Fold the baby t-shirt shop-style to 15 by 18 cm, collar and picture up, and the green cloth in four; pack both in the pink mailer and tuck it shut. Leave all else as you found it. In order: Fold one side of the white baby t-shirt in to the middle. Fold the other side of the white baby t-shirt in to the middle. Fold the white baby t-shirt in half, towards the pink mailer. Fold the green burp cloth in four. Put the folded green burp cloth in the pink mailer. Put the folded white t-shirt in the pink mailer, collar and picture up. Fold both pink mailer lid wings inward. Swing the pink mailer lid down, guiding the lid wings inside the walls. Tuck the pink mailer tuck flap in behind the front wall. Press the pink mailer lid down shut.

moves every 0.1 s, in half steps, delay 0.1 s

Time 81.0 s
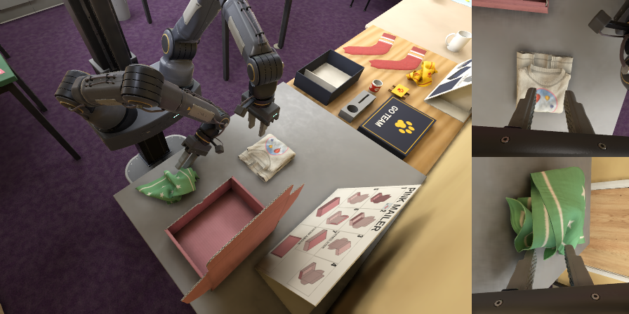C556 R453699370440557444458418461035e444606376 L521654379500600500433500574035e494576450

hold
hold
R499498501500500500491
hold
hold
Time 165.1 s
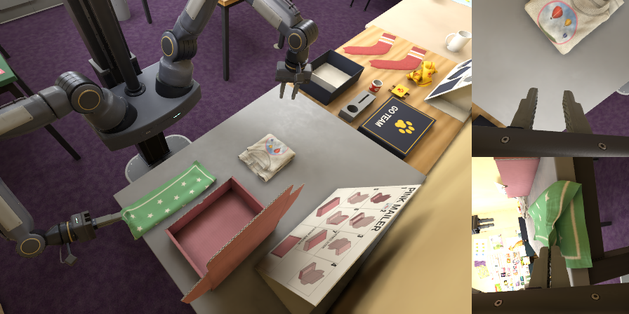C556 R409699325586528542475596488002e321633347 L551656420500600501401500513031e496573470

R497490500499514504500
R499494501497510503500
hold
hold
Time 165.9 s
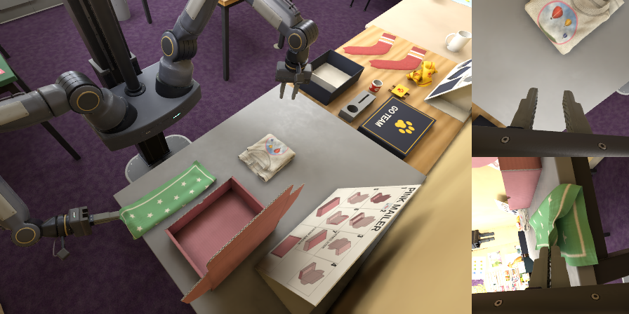C556 R409697325590531531471595490002e317628351 L551656420500600501401500513031e496573470

R490496499500510500500
R489494497500510500500
R489494497500508500500
R490496499500508500500
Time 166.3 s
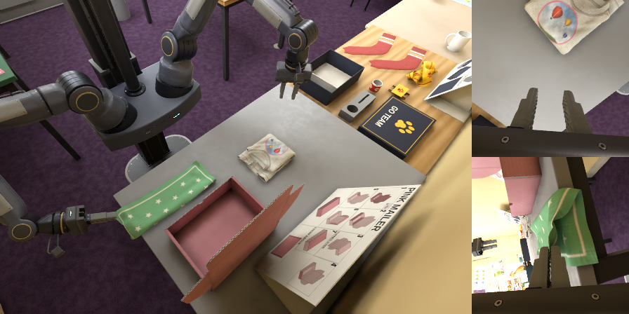C556 R407696324592530525471595492002e314627354 L551656420500600501401500513031e496573470

R493498502500510500500
R496498501
hold
hold
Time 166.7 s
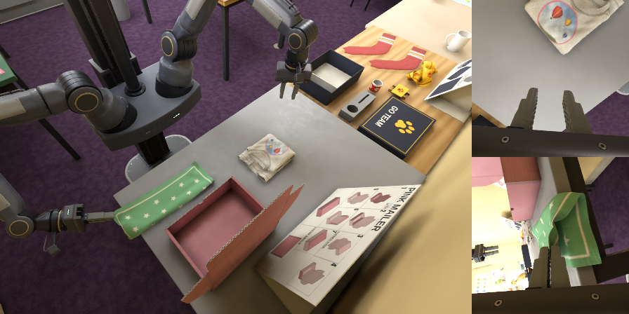C556 R405696323593530520470595494002e312627356 L551656420500600501401500513031e496573470

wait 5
R499502501501498496500
R499508501503496491500
R497516500503496489500
R497520500503496489500
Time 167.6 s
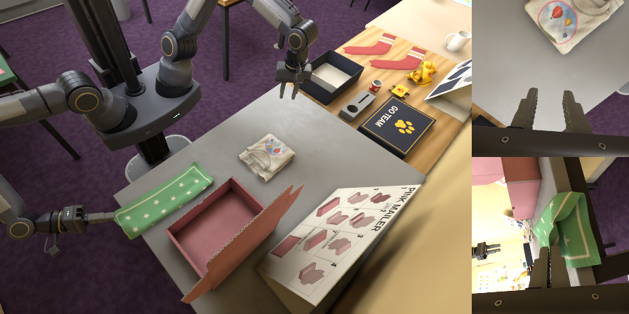C556 R405697323594527522473596494002e312629356 L551656420500600501401500513031e496573470

R496524499503496489500
R496528499503494489500
R496528499503494489500
R497524500503494489500
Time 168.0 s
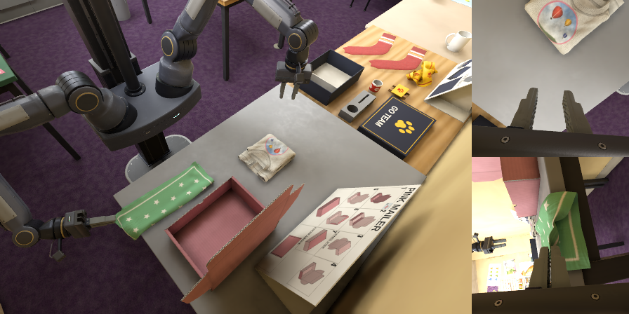C556 R405702323595519526482598495002e313639354 L551656420500600501401500513031e496573470

R497518500503496489500
R499512501503496491510
R499504501
R499496501500500497516
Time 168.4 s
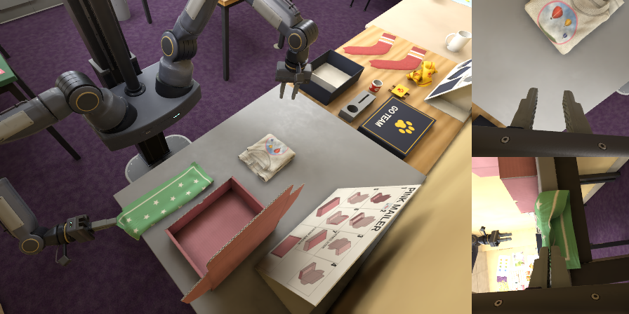C556 R404706322595511530489599497002e314647352 L551656420500600501401500513031e496573470

R496494499
R494494497
R490496496
R487498493500500500504
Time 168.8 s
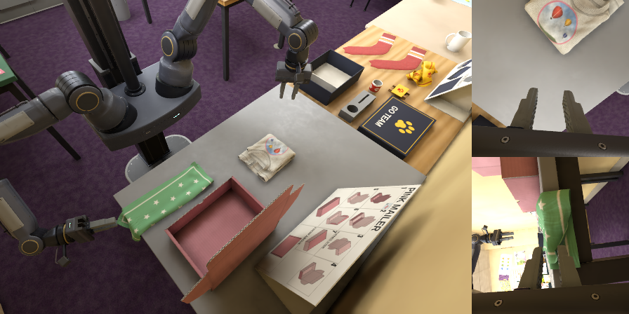C556 R403706322595510530490599497018e314647352 L551656420500600501401500513031e496573470

R481498490
R479500488
R477500486
R480500486500498500507
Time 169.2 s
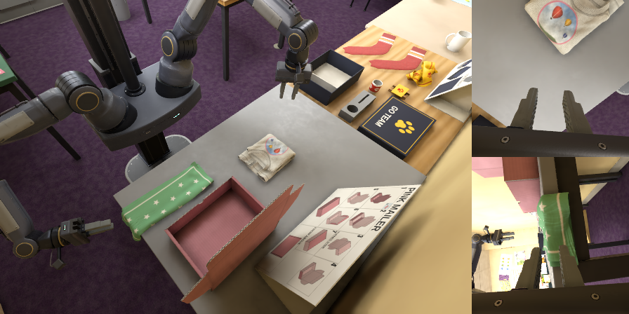C556 R400706320595510530490599497022e314647352 L551656420500600501401500513031e496573470

R488500486501490499500
R494502486501484499505
R501504484500480497500
R504504482500480497506
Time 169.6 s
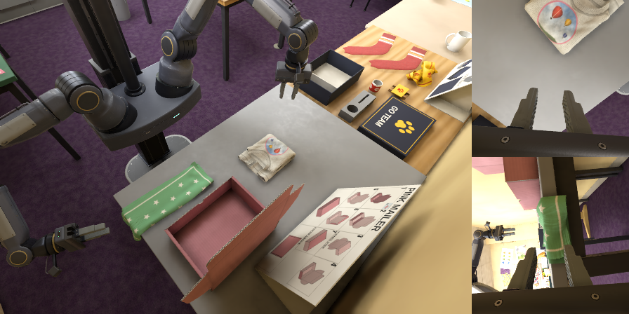C556 R397706316593509535491600497034e318649349 L551656420500600501401500513031e496573470

R510504479501480496500
R511506474503480497505
R514506474501480499500
R512506476500480497505
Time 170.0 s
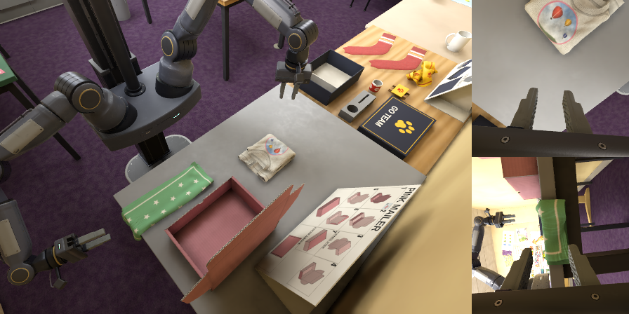C556 R398708311587507548494600497045e328655342 L551656420500600501401500513031e496573470

R512504479501480496500
R511504483501480496505
R510502490501482499500e562542485
Re532530495
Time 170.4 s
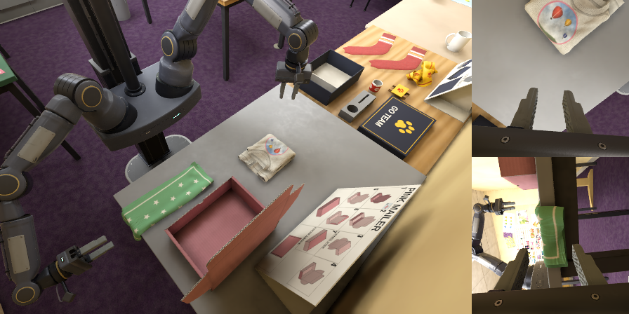C556 R401709306580504560497600497055e342663335 L551656420500600501401500513031e496573470

hold
hold
hold
hold
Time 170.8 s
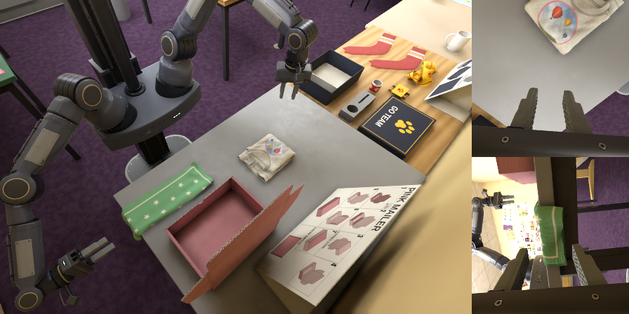C556 R401709306577504564497600498055e346667335 L551656420500600501401500513031e496572470

hold
R506500506497498500500
R511502511496496501503
R520504517496494504500
R526506519494496506500
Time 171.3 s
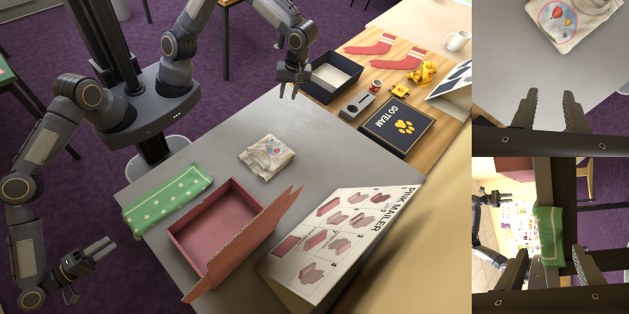C556 R403710307576505565496600496057e346666335 L551656420500600501401500513031e496572470

R529506522494496506500
R527504524496496504500
R526500522
R523498522
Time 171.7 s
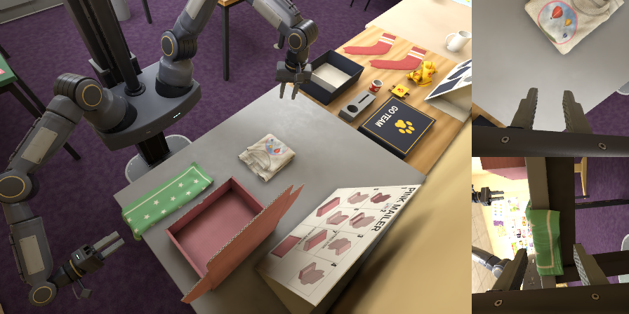C556 R409711311573510567493600493058e345663334 L551656420500600501401500513031e496572470

R523498522
R524498524
R524498524
R520498522
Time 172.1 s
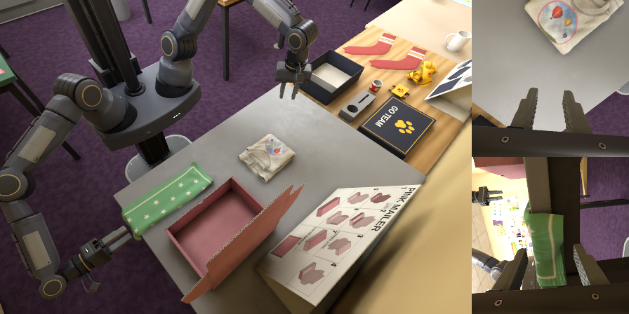C556 R414711316573510567493599493058e343661335 L551656420500600501401500513031e496572470

R519498521
R517498517
R513498513
R510498510
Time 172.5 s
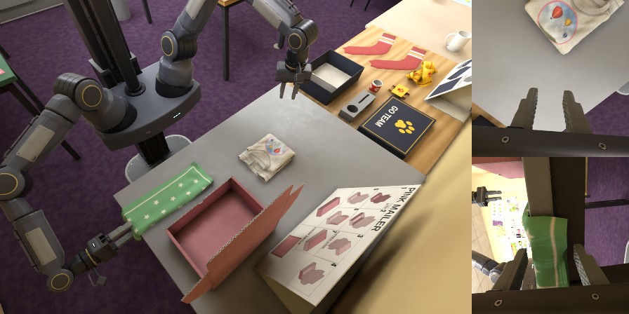C556 R418711319573510567493599493058e342660335 L551656420500600501401500513031e496572470

hold
hold
hold
R501498504
R506498508
